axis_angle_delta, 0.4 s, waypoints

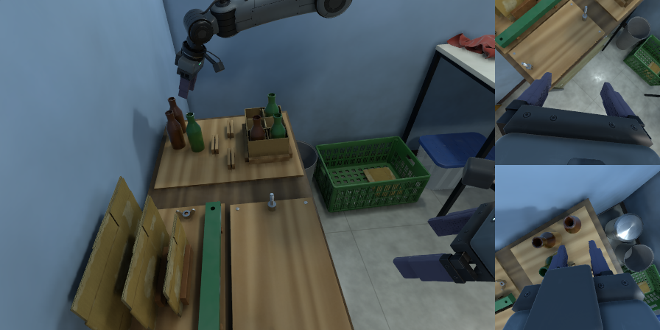R 483 -620 167, 26 -28 -92, -75 -67 0, 43. L 445 144 214, 10 -55 -83, -99 -10 -5, 94. Base. Camera 759 192 593, -37 -63 -68, -83 56 -7

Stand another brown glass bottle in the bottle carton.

right position: 3.9 -3.0 -0.1; rotation: -0.43 -0.84 0.34 0.1; gripper: 4.6
left position: 0.0 0.0 0.0; rotation: 0.09 0.85 -0.52 0.1
base: 0.0 0.0 0.0
